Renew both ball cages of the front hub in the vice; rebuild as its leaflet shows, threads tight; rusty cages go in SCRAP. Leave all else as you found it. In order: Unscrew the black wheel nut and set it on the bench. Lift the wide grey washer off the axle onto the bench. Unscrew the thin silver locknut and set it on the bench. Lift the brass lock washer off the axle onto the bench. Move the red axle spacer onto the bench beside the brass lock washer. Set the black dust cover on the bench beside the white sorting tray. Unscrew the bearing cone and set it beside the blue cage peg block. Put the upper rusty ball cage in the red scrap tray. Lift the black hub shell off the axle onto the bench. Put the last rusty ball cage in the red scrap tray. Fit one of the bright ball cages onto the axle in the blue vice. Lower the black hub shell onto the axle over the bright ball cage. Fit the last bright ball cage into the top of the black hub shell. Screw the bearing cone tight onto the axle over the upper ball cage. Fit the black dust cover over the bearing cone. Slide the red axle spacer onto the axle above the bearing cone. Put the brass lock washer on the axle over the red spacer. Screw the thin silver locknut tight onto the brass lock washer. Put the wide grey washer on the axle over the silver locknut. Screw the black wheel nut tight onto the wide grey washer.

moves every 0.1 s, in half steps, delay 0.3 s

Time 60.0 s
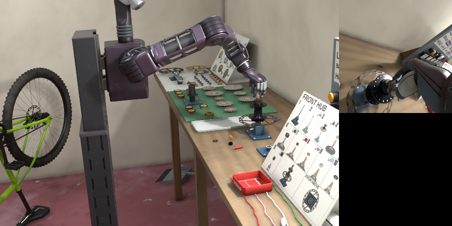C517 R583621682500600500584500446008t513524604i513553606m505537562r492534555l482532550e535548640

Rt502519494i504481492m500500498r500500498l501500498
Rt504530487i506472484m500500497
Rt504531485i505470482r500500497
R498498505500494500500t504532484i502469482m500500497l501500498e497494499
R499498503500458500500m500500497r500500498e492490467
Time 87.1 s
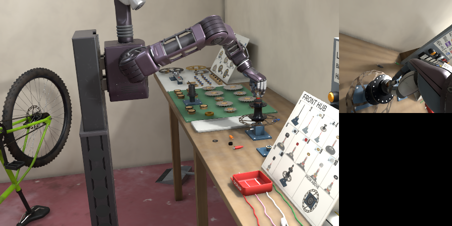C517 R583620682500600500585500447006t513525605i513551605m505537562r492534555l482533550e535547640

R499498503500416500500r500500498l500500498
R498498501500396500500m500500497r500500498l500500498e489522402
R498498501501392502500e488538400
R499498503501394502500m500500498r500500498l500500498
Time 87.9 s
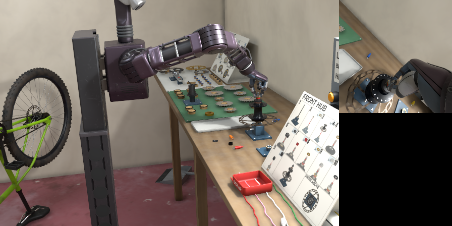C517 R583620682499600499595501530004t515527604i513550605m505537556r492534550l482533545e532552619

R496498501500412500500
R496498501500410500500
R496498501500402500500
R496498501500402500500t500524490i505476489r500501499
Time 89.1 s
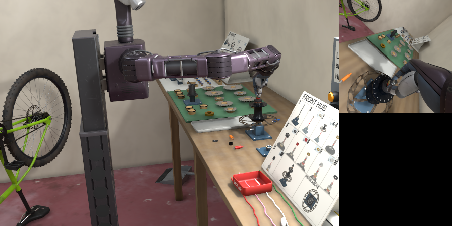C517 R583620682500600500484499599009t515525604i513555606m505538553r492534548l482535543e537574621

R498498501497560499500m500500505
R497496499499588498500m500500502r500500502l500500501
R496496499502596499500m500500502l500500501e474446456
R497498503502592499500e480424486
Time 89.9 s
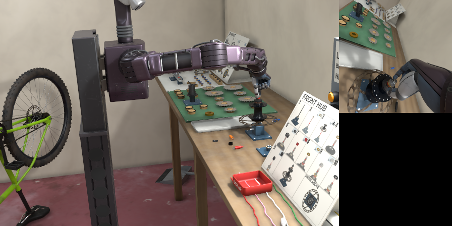C517 R583620682500600499550501587014t513520604i513558606m505536562r492534555l482534549e532562612

R501498502501604497500
R501498504499610498500l500499500e521488565
R499498504499608498500e519476584
R497500503498608501500e512458606
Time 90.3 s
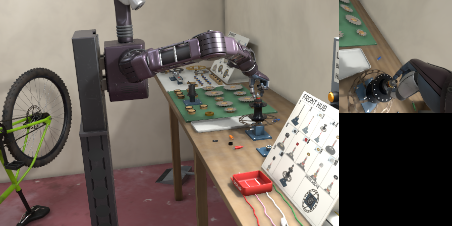C517 R583620682499600499590501543014t513520604i513558606m505536562r492534556l482534550e532556615

R498498501498594501500t500504500i500494500e501450606
R498496501497556499500
Rt500504500i500494500
Rt500504500i501493499
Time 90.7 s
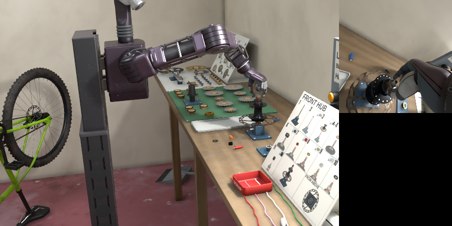C517 R583620682500600500595501469014t513520604i513558606m505536562r492534556l482533550e535552631

R498500501500500500500i501493500
Rt500502499i501496499
Rt501515495i502485494m500500498r500500498l500500499
Rt503526489i505475487m500500497l501500498
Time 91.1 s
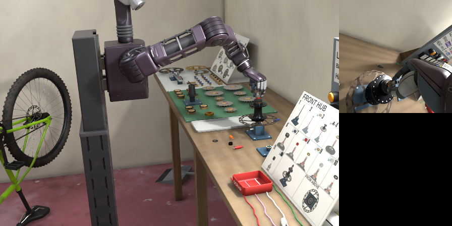C517 R583620682500600500585500447007t513524604i513552606m505536562r492534556l482533550e535548639

R496498501500484500500t503531485i506470482r500500497
R496498501500446500500i506471483m500500497l501501498e491492457
R497498503501410502500t503531485i506470483m500500497r500500498l501500498e490510419
R496498501501394502500r500500498l500500498
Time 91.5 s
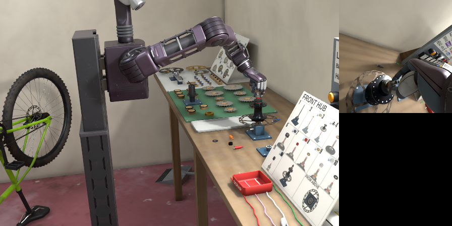C517 R583620682500600500585500448004t513526604i513549605m506536560r492534554l482533548e535548639

R498498501500392500500t503530486m500500497r500500498l500500498
R496498501500394500500
R496500501500400500500m500500497r500500498l500500498
R497498503502406499500
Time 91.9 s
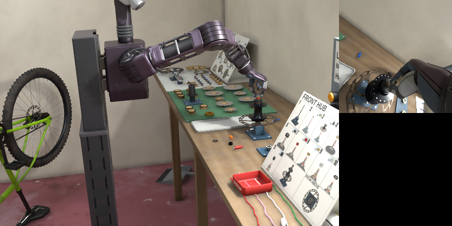C517 R584620682499600499600501507004t514527604i513550605m506536557r492533551l483533546e533550626

R497498503503414501500
R496498501503416501500t500529486m500501498r500501498l500501499
R496498501501412502500
R496498501500408500500
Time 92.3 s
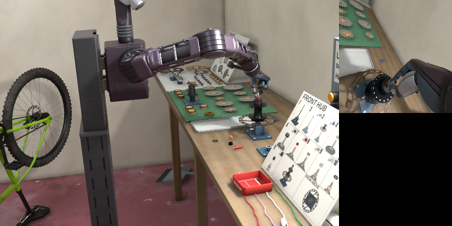C517 R584620682500600499572501569003t516527604i513550605m506536554r492533549l482533544e531555614

R496500501500400500500
R496498501502406499500t499520492i504478490r500501500
R496498501502444499500t500505499i501494499r500501500
Rt500498500i500501500r500499500
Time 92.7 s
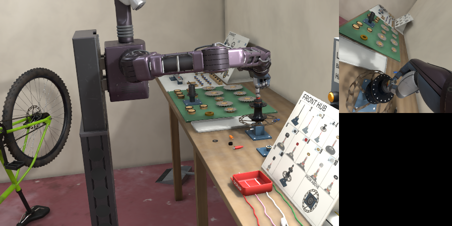C517 R584620683500600499518501598004t515527604i513550606m506537553r492534548l482534543e533568613

R496498499497498499500t500497500i499504500r500499500
Rt500494500i500507499m500500501r500499501l500500501
Rt499494500i500506499m500499504r500500503l500499503
Rt498496500m500498505r500499503
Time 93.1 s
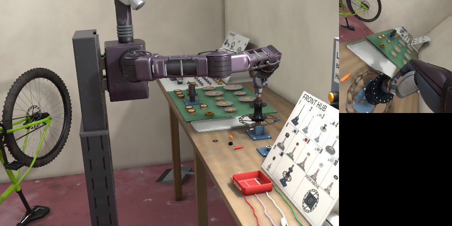C517 R583620683500600501484499599007t516526604i513553606m506537553r492534548l482534543e537574620

Rt498499500i500501500m500499507r500501504l500499505
R498500501500530500500r500501503e489482474
R498498501499572498500t499500500m500501504r500500503
R497496499499594498500m500500502
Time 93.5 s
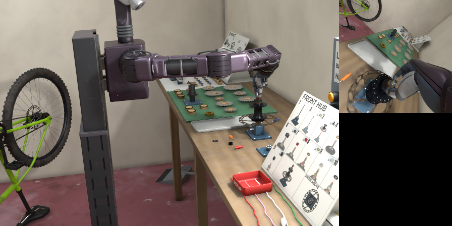C517 R583620682500600500484500599015t514520604i513559605m506536557r492533551l482533546e537573621

R496496501502594499500m499500502r500500502l501500501e476438468
R497498503502588499500
R497498503502586499500
R495498504500582500500e494448519
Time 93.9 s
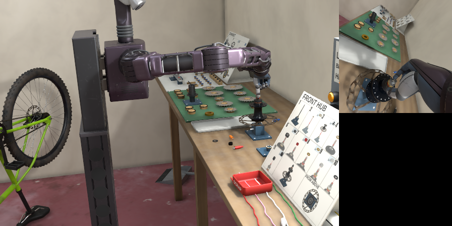C517 R584620682500600499533501595014t513520604i513559605m506536561r492534554l482533549e533567613

R497498503500586500500e503488516
R499498503500600500500
R501498502502606499500
R499498503499608498500
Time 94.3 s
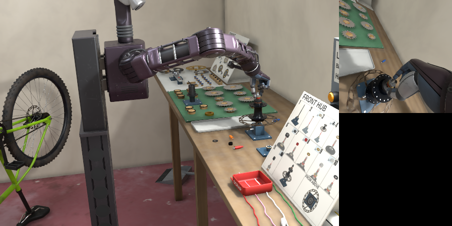C517 R583620682500600499580501560014t513520604i513559605m505536562r492534555l482533550e531554614

R499500503499608498500e520484586
R499502503497608499500i500499500e510460611
R498498501497584499500t500504500i500495500e500458597
R496496501497542499500
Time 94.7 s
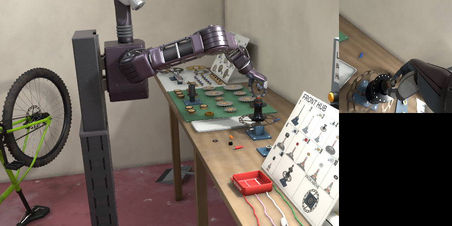C517 R583620682500600500600500491014t513520604i513559605m505536562r492534555l483533550e534553623

Ri500495500
Rt499503500i500495500
Rt499503500i500495500
Rt499498500i500495500
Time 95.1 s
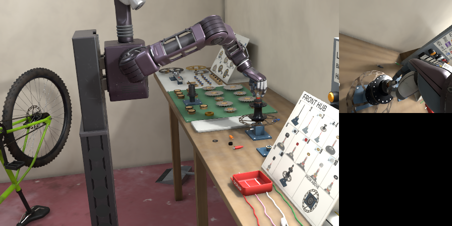C517 R583620682501600500585499447009t513523604i513555605m505536562r492534555l483533550e535547640

Rt500501500i500498499
Rt501513496i502486494m500501499r500500499l500500499
Rt503526491i505475488m501500497r500500497l500500498
Rt504531485i507470483
R497498503500474500500i506471484m500500497l501500498
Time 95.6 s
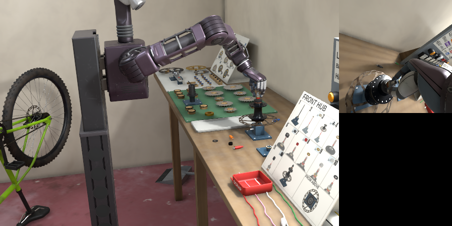C517 R583620682500600499585499447007t513523604i513551606m505536562r492534555l483533550e535547640

R499498503501432502500t503530486i506470483m500500497r499500498l501500498
R499498503501402502500r499500498e489514408
R499498503502392499500m500500497r500500498l500500498
R497498503502394499500e487538409
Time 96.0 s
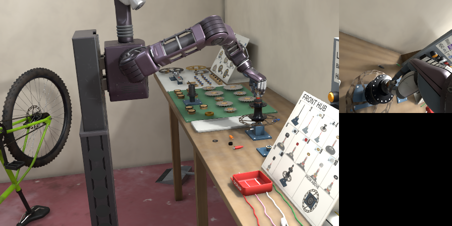C517 R583620682500600499591500458004t513527604i513550605m505537559r492534552l483533548e535547639

R497498503500396500500m500500497r500500498l500500498
R496500501500402500500
R496498501502408499500
R496498501503414501500m500501498r500501498l500501499e503556471
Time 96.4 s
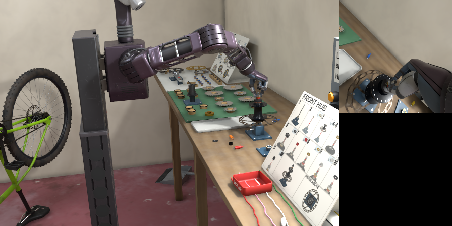C517 R584620682500600499595500530004t513527604i513550605m505537556r492534550l483533546e532551621

R496498501501416502500
R496500501500412500500
R496500501500406500500
R496498501500396500500
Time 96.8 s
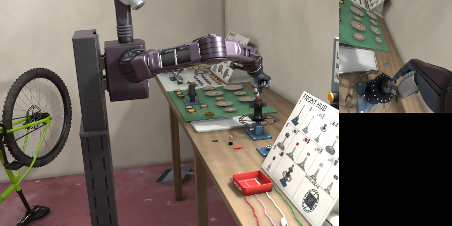C517 R584620682500600500558500581004t514527604i513550605m506537554r492534548l482533544e531559612

R496498501500416500500t500515495i503483493
R496498499500458500500t500499500i500499500
Rt500498500i500502500
Rt500496500i500503500
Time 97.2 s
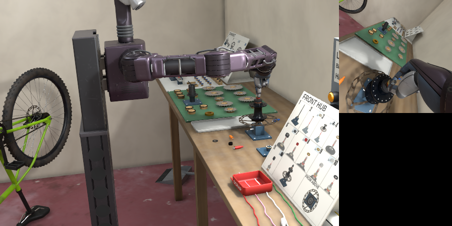C517 R584620683500600500495500600004t514527604i513550605m506538553r492535548l482534544e535572617

R496500501t499493500i500505499m500500502r500500501l500500501
Rt499495500i500505499m500498504r500498503l500499503
Rm500500504r500499505
Ri500502500m500500505l500499505
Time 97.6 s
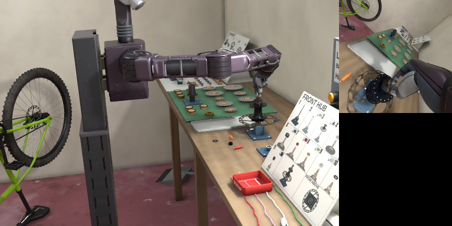C517 R583620682500600500485500599009t514524604i513555606m506538553r492535548l482534544e537574620

Rm500500505r500500502
R499498503500522500500i500499500m500500505r500500502e495486485
R499498503500562500500
R497496499500590500500t499500500r500500502
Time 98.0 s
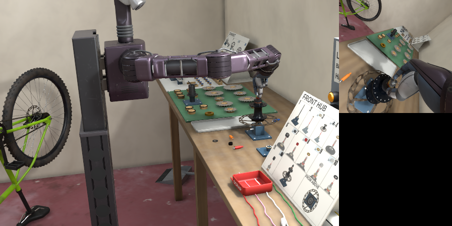C517 R583620682500600500485500599015t513520604i513559605m506537558r492534552l482533548e537574620

R496496499502596499500e475442460
R496498501501592497500
R497498503500586500500r500500501
R497498503500582500500e495452517
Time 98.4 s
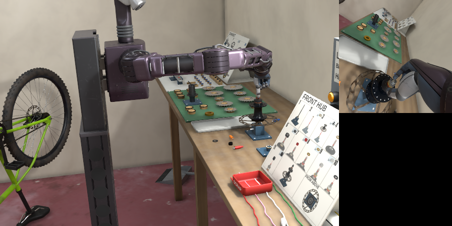C517 R584620682500600499529501596015t513520604i513558605m506537562r492533554l482533550e534569614

R497498503500588500500e503488514
R498498501500598500500
R501498502501606497500
R499498504499606498500e521488567
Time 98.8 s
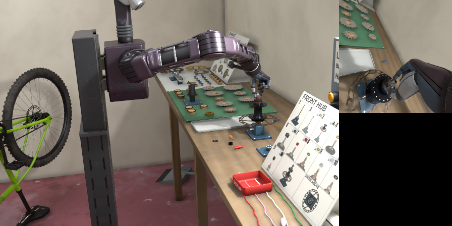C517 R583620682500600499578501562015t513520604i513558605m506537562r492533555l482533550e531556613

R499500504499606498500e518472587
R499500503500608500500e509450609
R498498501497580499500t500504500i500496500e499454594
R496496501497542499500
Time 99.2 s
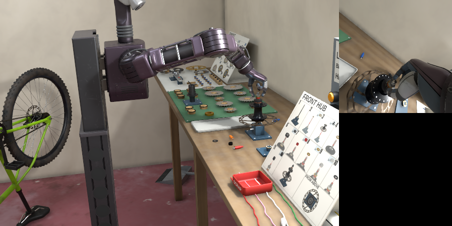C517 R583620682499600500600501494015t513520604i513558605m506537562r492533555l482533550e534555622

hold
Rt500503500i500496500
Ri500496500
Rt500503500i500496500
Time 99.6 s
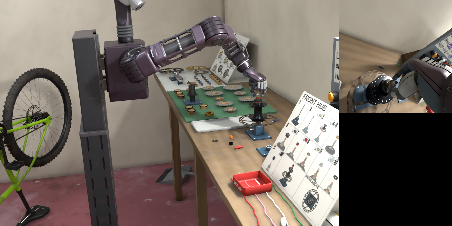C517 R583620683500600500587499450010t513523604i513555605m506537562r492533555l482533550e535548638

Rt500498500i500496500
Rt501506499i501493498
Rt502518494i503482492m500500498r500501498l501501498
Rt504529487i506472485m500500497r500500497
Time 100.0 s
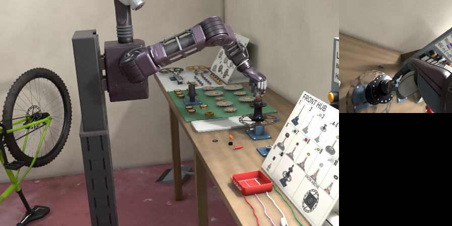C517 R583620682500600500587500450008t513524604i513552606m506537562r492533555l482533550e535548638

R497500503500474500500t503530486i506472484
R499498503500434500500t503530486i506472484m500500497r500500498l500500498
R498498501501404502500r500500498e490516410
R498498501500394500500m500500497r500500498l500500498
R496498501500396500500r500500498l500500498
R497498503500400500500
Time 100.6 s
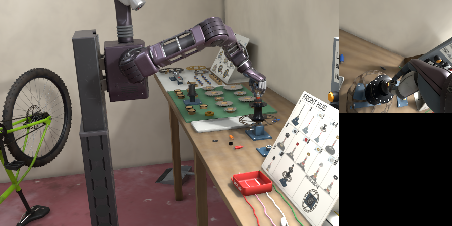C517 R583620682500600499595500469004t513526604i513550605m506537559r492533552l482533547e534548633

R497500503503404501500i506471484m500500498r500500498l500501498
R496498501502412499500
R496498501502416499500
R496498501500414500500m500500498r499501499l500501499
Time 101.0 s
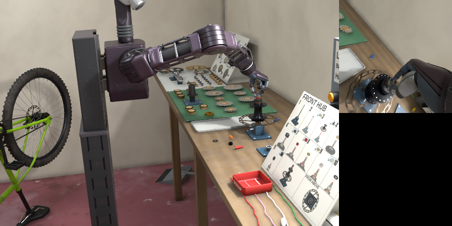C517 R584620682500600499592501540004t514527604i513550605m506537556r492534550l482533545e532552618

R498498501501410502500
R498500501500404500500
R496500501500398500500
R496498501500416500500t499515495i503484494
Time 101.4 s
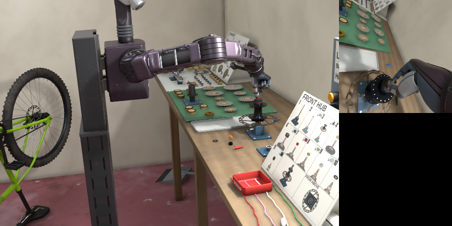C517 R584620682500600499552501585004t514527604i513550605m506537555r492534549l482535544e532562612

R496498501500458500500t499500500i500499500
Rt500498500i500502500
Rt500496500i500504500
Rt499494500i500505499m500500502r500500502l500500501
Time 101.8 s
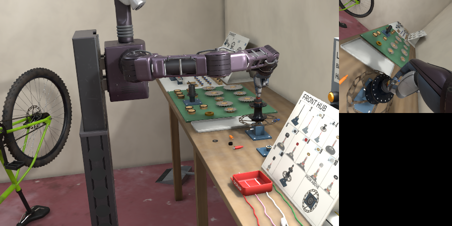C517 R584620683499600500489500599004t515527604i513551605m506537553r491534548l482535543e537573620

Rt498495500i500505499m500498503r500499503l500498504
Ri500503500m500499506l500499503
R499500503500504500500m500499506r500500505l501497503
R498498501499538498500m499501505r500501503l501499503e486482467
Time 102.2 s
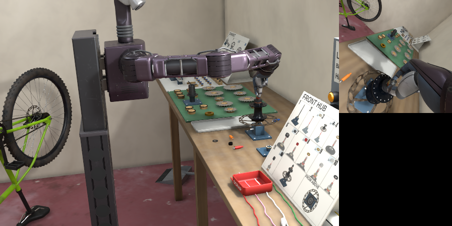C517 R583620682500600500484500599010t515524604i513555605m506537554r491534548l482535543e537573621

R498498501499578498500m499501503r500501503l501499503
R496496499502596499500t499500501r500500502e473446448
R494496502502594499500m500500501
R497498503502588499500l500500501e480416498
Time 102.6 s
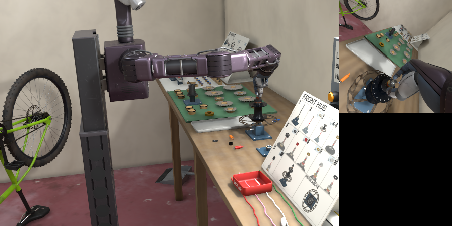C517 R584620683500600499494501600014t513521604i513559605m506536560r491534553l482532548e536572619

R497498503502584499500e487422517
R496498501500580500500e495458517
R496498501500590500500e508500516
R499498503500600500500
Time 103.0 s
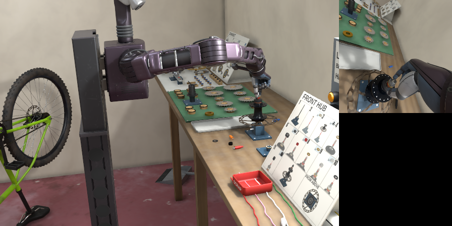C517 R584620682500600499556501583015t513520605i513559605m505536562r492534555l482532550e531559613

R501498504501608497500
R499498504499610498500e520484576
R497500503499608498500e516474594
R498500501498606501500t500505500i499497500e508458612
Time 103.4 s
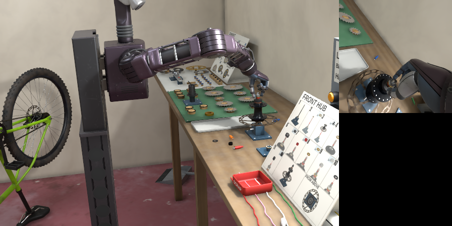C517 R583620682499600500594501534014t512521605i513559605m505536562r492534555l482532550e532554617

R498498501498576501500t500506500i499495500e499464587
R498496501497536499500t500506500i500495500
Rt500506500i500495500
Rt500501499i501495500
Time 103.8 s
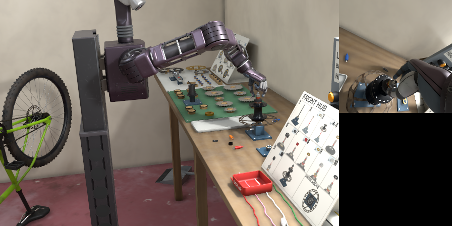C517 R583620682500600500592500461013t512521605i513558605m505536562r492534555l482532550e535549634

Rt500501499i501495500
Ri501494500
R497500503t501510498i501494498
Rt502518495i502487495m500500498r500500498l500501498
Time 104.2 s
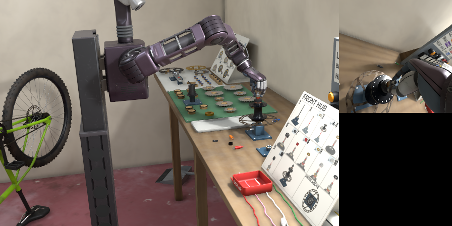C517 R583620682500600500585500447007t513525605i513552606m505536562r492534555l482532550e535547640

Rt502525491i503481491m500500497l501500498
R499498503500498500500i503480491r500500497
R499498503500460500500m500500497l501500498
R499500503501412502500i501480491m500500497r500500498
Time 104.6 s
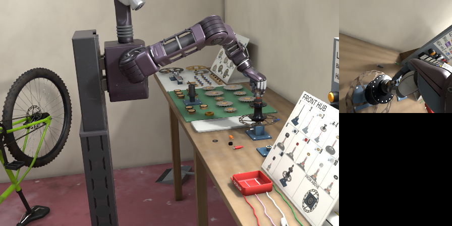C517 R583620682500600499585500447005t513526605i513551606m505537561r492534554l482533549e535547640

R498500501501384502500t505522492r500500498l500500498e487522392
R498498501502378499500t510521492i498480490m500500497r500500498l500500498
R498498501502390499500
R498498501502404499500t511522492i501480491m500500498r500500498l500501498e485516446
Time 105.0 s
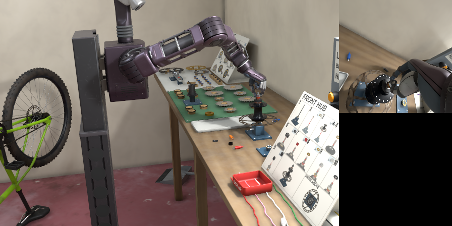C517 R583620683499600499599501484002t507529604i518549605m505537557r492534552l483533547e534547633

R498498501500414500500
R499498503500418500500t504522492i504480492m500501498r500501498
R499500503502420499500
R498500501502418499500t499521492l500501499
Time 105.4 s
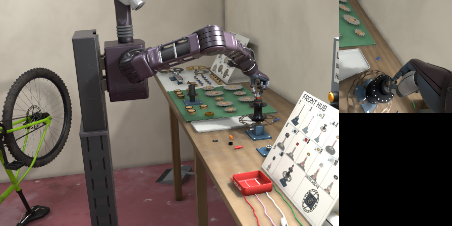C517 R583620682500600499583501555004t515527605i513551605m505537555r492533550l482533545e531552617

R498500501500410500500
R499500503500398500500i504479491r500501499
R497498503500408500500
R497494503502448499500
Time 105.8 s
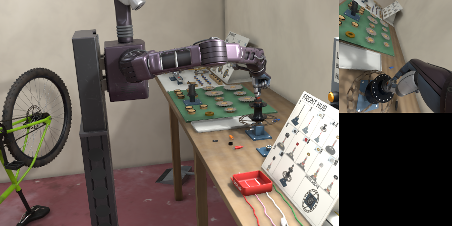C517 R583620682500600500540500592004t517528605i513551606m505538553r492534548l482534544e532562612

R496486501
R496476501
R496472501t498521492r499501499
R499476503
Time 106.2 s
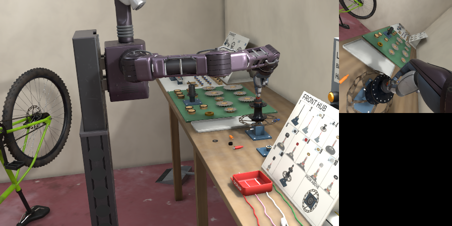C517 R584619683500600500491500600004t516528605i513551606m505538553r492535548l482535543e536572619

R499484503
hold
R498496501
hold
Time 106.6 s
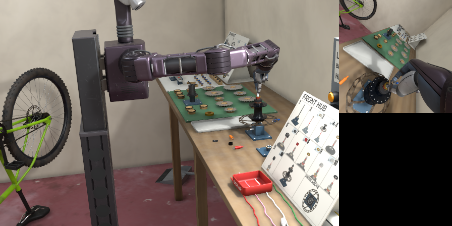C517 R583614683500600500491500600004t514528605i513551606m505538553r491536547l482535543e536570619

hold
R492490503500502500500t504521492
R484482503500506500500e493484486
R467486508500512500500e486476471
